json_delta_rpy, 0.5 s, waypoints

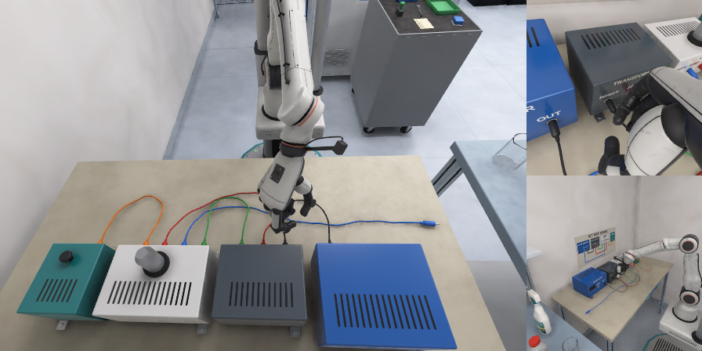R 661 46 948, 15 34 -93, 67 -72 -15, 9, tips 24 45 154, 25 89 157, 9 62 105, -14 57 94, -30 56 84. Base. Camera 955 -2 1564, -58 -7 -81, -3 100 -6

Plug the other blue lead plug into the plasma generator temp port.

{"arm": {"position": {"x": -24.7, "y": 194.1, "z": -1.8}, "rotation": {"roll": -2.4, "pitch": -3.4, "yaw": 20.0}, "thumb": {"thumb_x": -0.7, "thumb_y": 0.2, "thumb_z": 0.1}, "index": {"index_x": -0.1, "index_y": -0.4, "index_z": -0.1}, "middle": {"middle_x": -0.1, "middle_y": 0.7, "middle_z": -0.3}, "ring": {"ring_x": -0.1, "ring_y": 0.0, "ring_z": 0.2}, "little": {"little_x": 0.2, "little_y": 0.1, "little_z": -0.2}}}
